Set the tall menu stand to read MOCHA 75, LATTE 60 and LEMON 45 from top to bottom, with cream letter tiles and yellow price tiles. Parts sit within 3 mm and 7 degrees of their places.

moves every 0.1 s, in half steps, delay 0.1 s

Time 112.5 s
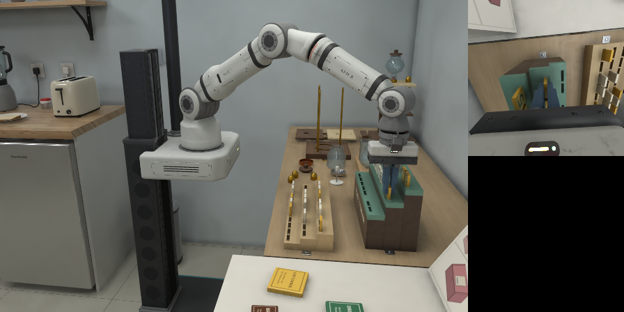C518 R595605496500600500402500517005e531512553

R500502500500500500513
hold
hold
hold
hold
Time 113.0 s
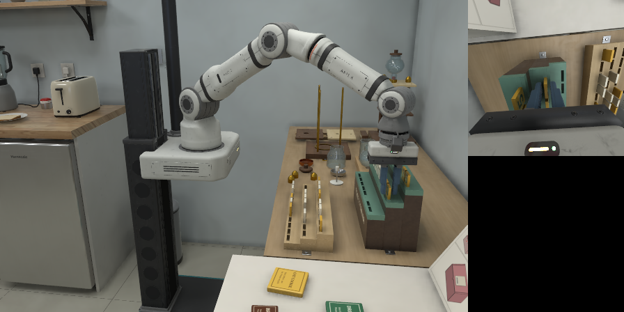C518 R595606496500600500402500517018e531512553

R500498500
hold
hold
R500486500
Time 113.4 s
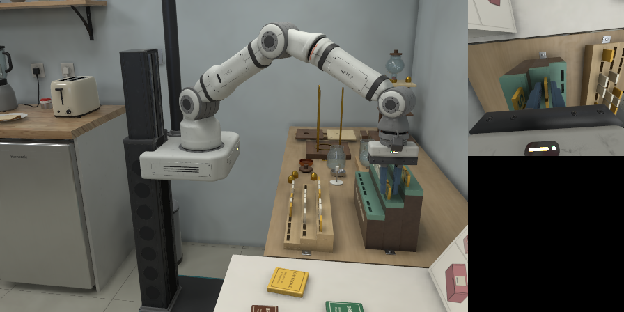C518 R595605496500600500402500517018e531512553

R499470502
R496452505
R490444514
R474452538
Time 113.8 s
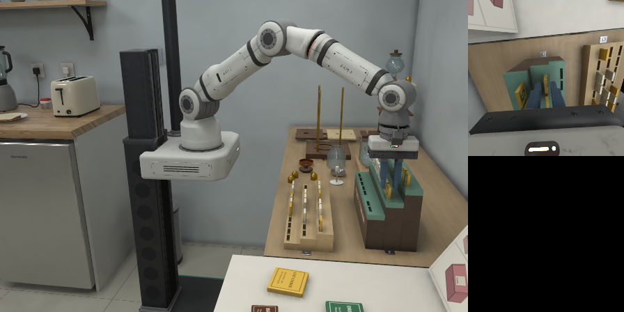C518 R595600496500600500402500517018e530510554

R453468565
R440486586
R434502593
R434514595
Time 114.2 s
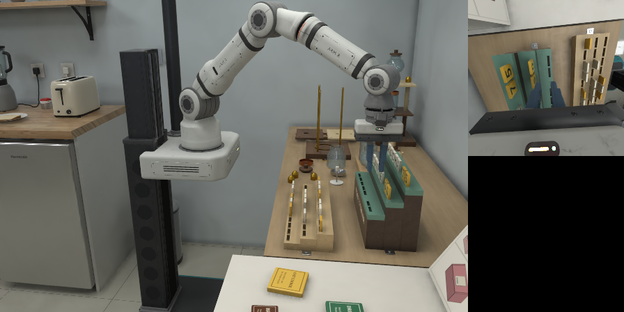C518 R587593507500600500402500517018e523496562

R432520594
R434526595
R434532593
R435536591
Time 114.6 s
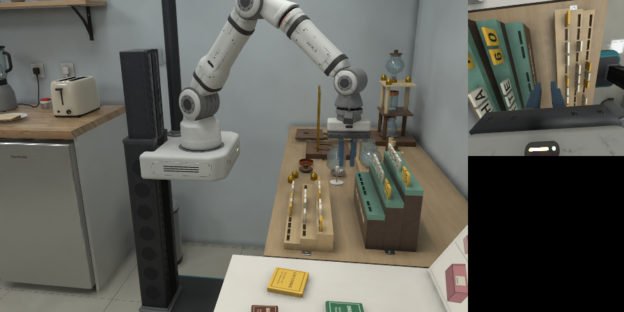C518 R573597527500600500402500517018e514484573

R435538591
R437542590
R438548588
R441554585
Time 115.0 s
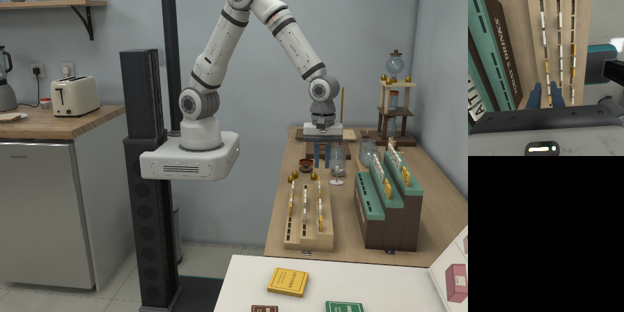C518 R560605546500600500402500517018e509478581

R442562583
R448570574
R456578564
R468578545
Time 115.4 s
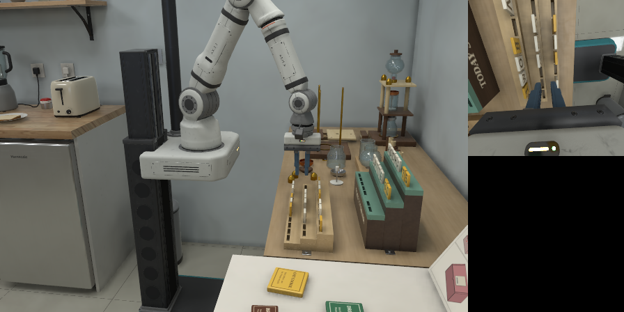C518 R548618562500600500402500517018e510478585

R482570524
R493552508
R497532503
R499514502
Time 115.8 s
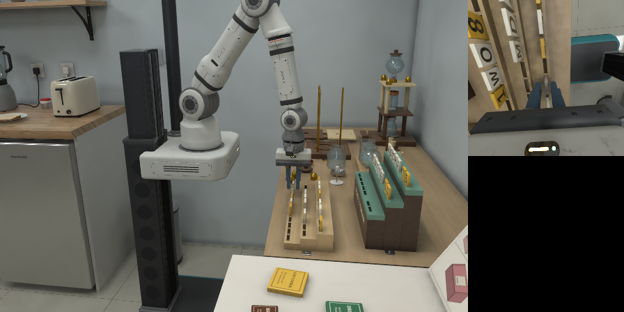C518 R544632569500600500402500517018e520484581

R500504500
hold
hold
R500500500500500500482
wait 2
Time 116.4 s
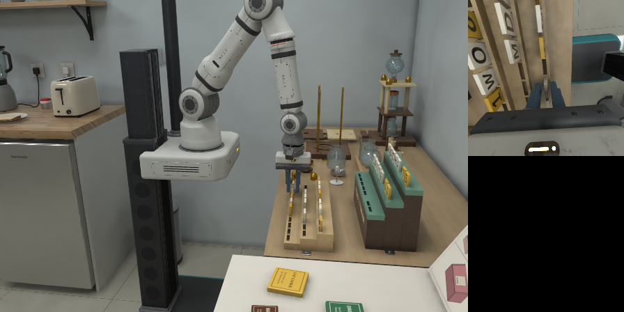C518 R544634569500600500402500517018e522486580

hold
hold
hold
hold
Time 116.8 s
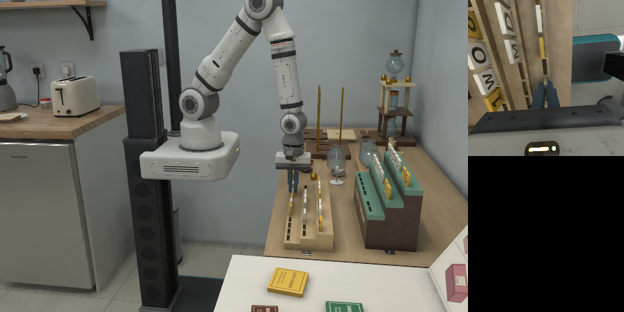C518 R544634569500600500402500517005e522486580

hold
R500488500
R500472500
R500448500
R502430501
R515422498
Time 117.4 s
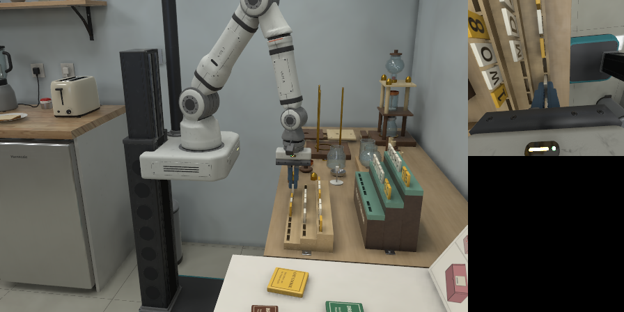C518 R544629569500600500402500517005e518482583

R533424495
R560434489
R582446485
R597460483
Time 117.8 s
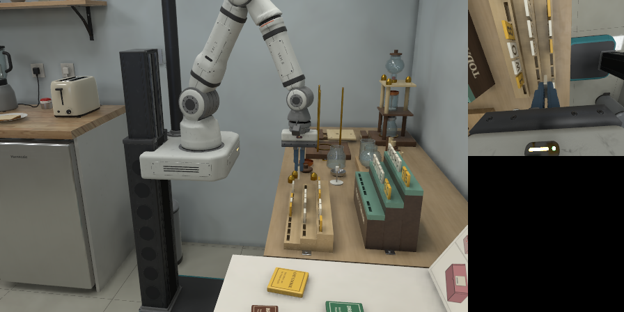C518 R550614568500600500402500517005e508475589

R603470483
R606480482
R606486482
R602492481
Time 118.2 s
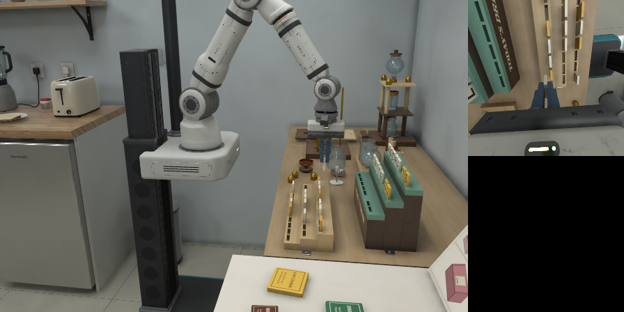C518 R571607564499600500402499517005e515479589

R597496483
R582504485
R564510490
R538512493
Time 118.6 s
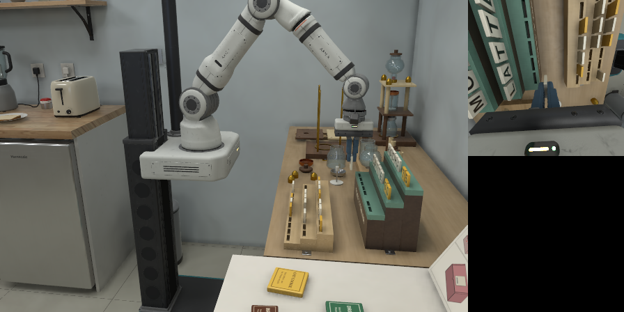C518 R590606560499600500402499517005e526486587

R518512497
R504508499
R500504500
hold
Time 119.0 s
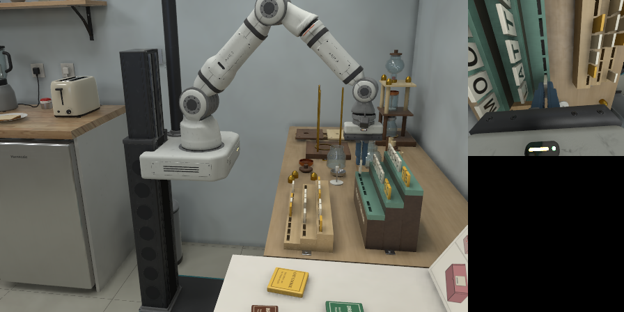C518 R595608559500600500402500517005e530490585

hold
R498506499
R498512499
R500518500
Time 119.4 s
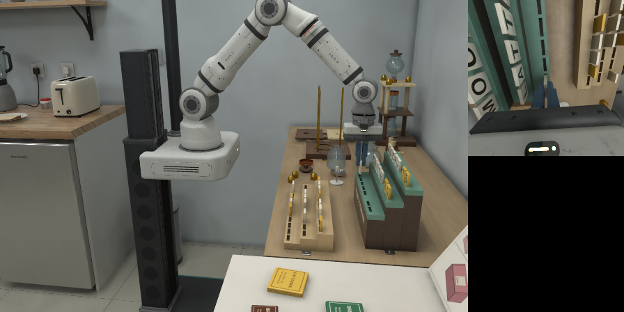C518 R595609559500600500402500517005e530490585

R500520500
R500520500
R500518500
R500512500
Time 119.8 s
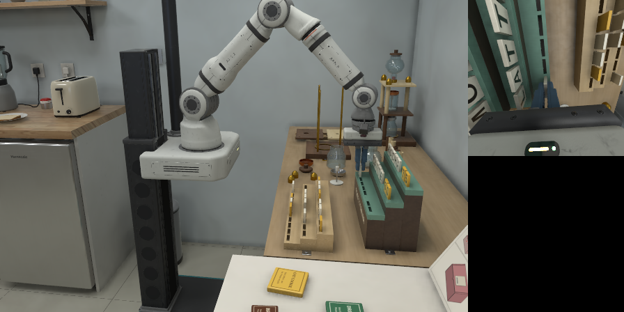C518 R595613559500600500402500517005e532492585

hold
hold
R498500499500500500513
hold
hold
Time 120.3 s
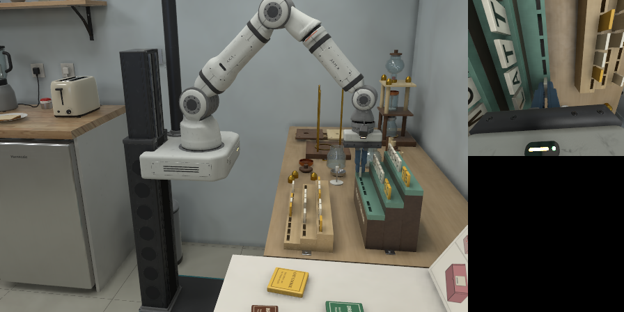C518 R595614559500600500402500517005e532493584

R500500500
hold
hold
hold
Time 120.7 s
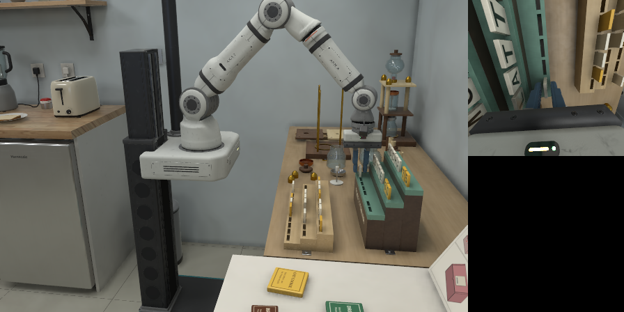C518 R595614559500600500402500517018e532493584

R500500500
hold
hold
R500486500
